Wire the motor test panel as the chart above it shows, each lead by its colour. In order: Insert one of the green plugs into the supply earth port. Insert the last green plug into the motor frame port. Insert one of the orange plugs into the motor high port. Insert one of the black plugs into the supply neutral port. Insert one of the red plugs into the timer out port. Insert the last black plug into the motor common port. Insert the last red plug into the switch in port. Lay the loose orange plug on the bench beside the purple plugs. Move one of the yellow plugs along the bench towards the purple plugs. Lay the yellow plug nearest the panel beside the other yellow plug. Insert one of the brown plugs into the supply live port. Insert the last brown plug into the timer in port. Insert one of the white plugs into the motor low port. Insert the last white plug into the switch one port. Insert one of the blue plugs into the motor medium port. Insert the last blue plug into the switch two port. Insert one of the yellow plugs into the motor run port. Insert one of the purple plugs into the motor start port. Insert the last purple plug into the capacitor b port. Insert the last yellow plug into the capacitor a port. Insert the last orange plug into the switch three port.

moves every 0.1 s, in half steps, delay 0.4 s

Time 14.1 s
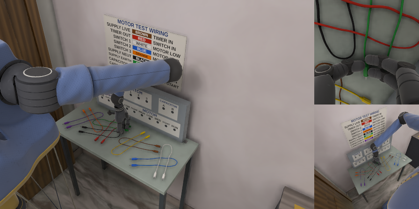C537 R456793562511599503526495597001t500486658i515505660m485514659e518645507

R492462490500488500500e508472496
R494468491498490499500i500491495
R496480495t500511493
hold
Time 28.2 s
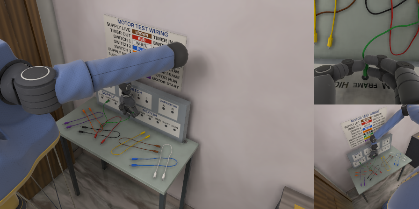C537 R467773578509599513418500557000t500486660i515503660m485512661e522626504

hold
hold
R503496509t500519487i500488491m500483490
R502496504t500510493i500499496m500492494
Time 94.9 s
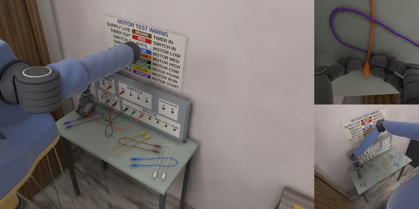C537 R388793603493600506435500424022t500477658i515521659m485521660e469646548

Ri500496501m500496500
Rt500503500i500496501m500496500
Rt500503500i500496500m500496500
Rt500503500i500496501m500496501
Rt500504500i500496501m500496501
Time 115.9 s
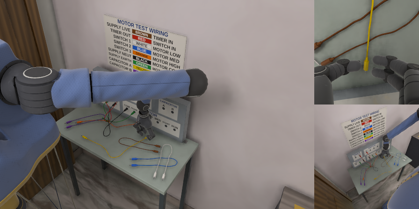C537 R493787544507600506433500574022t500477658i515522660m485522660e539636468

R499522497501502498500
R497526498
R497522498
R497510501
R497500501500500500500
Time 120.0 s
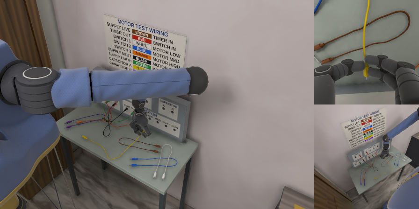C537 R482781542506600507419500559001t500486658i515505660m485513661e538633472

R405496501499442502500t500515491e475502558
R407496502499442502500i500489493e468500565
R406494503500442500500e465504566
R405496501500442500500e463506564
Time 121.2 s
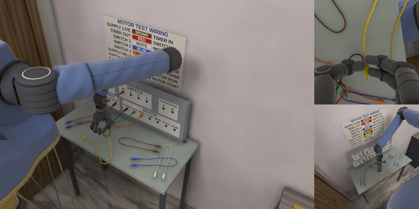C537 R424778543496600505420500440000t500486658i515504660m485513661e515634513

R498530499
R497528498t500511494i500492495m500489494e501520496
R496514499t500506496i500498497m500493496e501508498
R497502501t500498499i500509499m500502498
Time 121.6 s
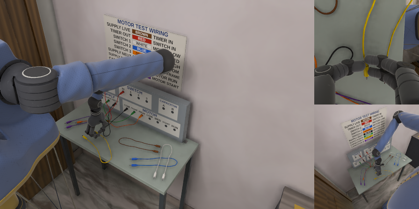C537 R418787543496600505429500429001t500486658i515504660m485513661e510642518

Rt500492500i500514500m500508499
Rt500491500i500516500m500508499
Rt500493501i500510501
Rt500498500
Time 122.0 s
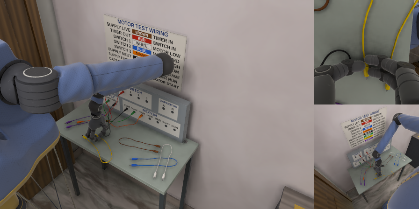C537 R417792543495600505429500429002t500486658i515506660m485514661e509645518

hold
R498494499
R498482499
R498470499
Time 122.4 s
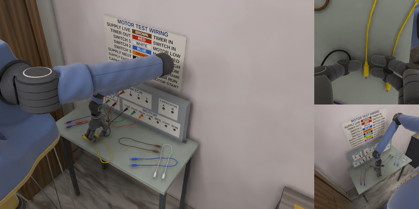C537 R418792543495600505429500429022t500477658i515521660m485521660e509645518

R497464498
R497468498
R497480501500500500500
R497492501
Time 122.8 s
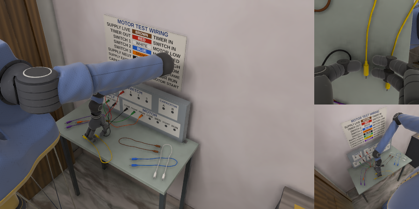C537 R418790543495600505429500429022t500477658i515521660m485522660e510643518

hold
hold
R508486496500510500500
R521472490500522500500e525480474
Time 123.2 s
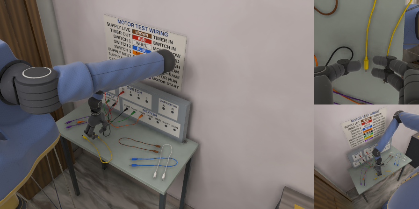C537 R418784543495600505429500429022t500477658i515521660m485522660e510640517

R539458485500536500500e539470457
R554446481500548500500e551462440
R566442477499558502500e557462423
R573446475499566502500e559464414
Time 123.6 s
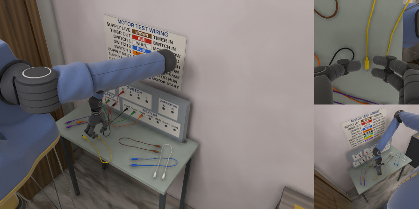C537 R420782542496600506424500435022t500477658i515521660m485522660e513638515

R576460474500570500500e554474414
R577472475500570500500e547480413
R576484474499568502500
R577488475500570500500
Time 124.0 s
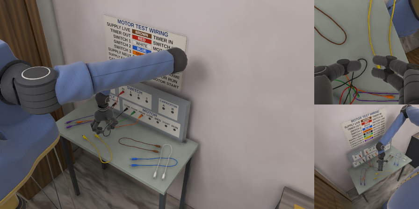C537 R435770538497600507403499474022t500477658i515522660m485522660e525629499

R577494473498570499500
R576492474500568500500e528492420
R575490476501570498500
R576490474501570498500
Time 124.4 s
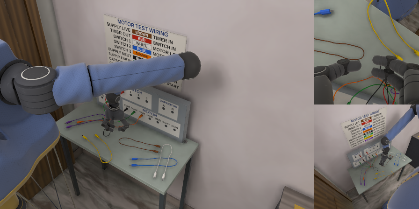C537 R453766532500600509404498528022t500477658i515522660m485522660e535627480

R577490475500568500500
R577492475500568500500e516492426
R580492475501566498500
R584492473501558498500
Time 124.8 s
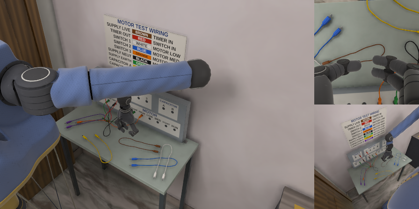C537 R471765527504600508432497573022t500477658i515522660m485522660e541625463

R588504470501544498500
R587520472501536498500e507502432
R562544480499534497500e504514469
R533564491499536497500e499530504
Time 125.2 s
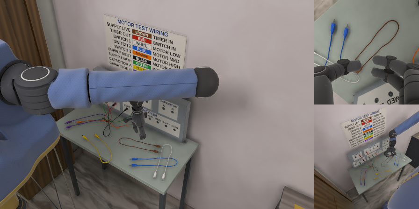C537 R490763521507600506475496597022t500477658i515522660m485522660e545624446

R511574498499538497500e498540521
R500570500501536498500e495540525
R496554499501530498500e496532519
R497538498501522498500e497522515
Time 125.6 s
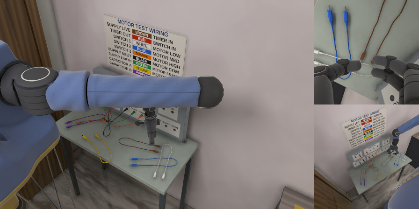C537 R505773517509600503503496600022t500477658i515522660m485522660e546627439

R495518497
R497502501502502501500
hold
hold
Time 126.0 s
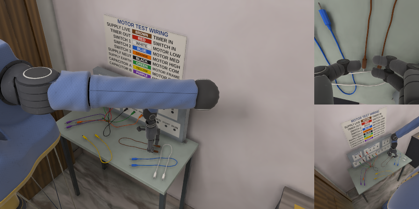C537 R505787517511599501527496596022t500477658i515522660m485522660e545634445

R499510497501498498500
R502522494501496498500
R500526493
R498522496
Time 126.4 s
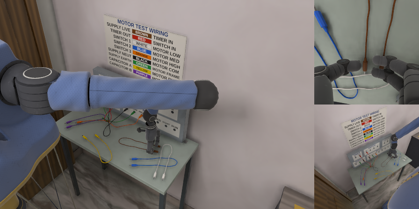C537 R505787517510599502528496596022t500477658i515522660m485522660e545635445

R497512498
hold
Rt500506500i500495500m500497501
R498500499497500501500
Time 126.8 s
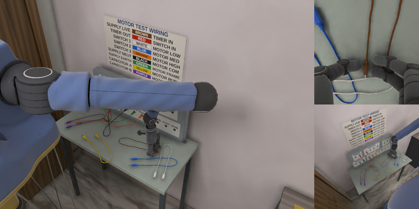C537 R506793516511599502526495597022t500477658i515522660m485521659e544638445

Rt500505500i500495500m500497501
Rt500503500i500495500m500496501
R497502498t500503500i500495500
Ri500495500m500496500
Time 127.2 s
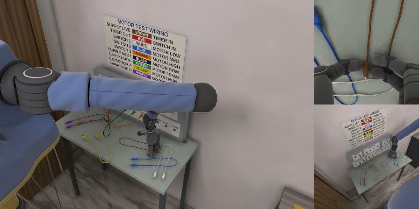C537 R506793516511599502526495596015t500481658i515518660m485520659e544638445

Rt500503500i500495500m500496500
Rt500503500i500495500m500496501
Rt500499500i500495500m500500501
Ri500494500m500502501
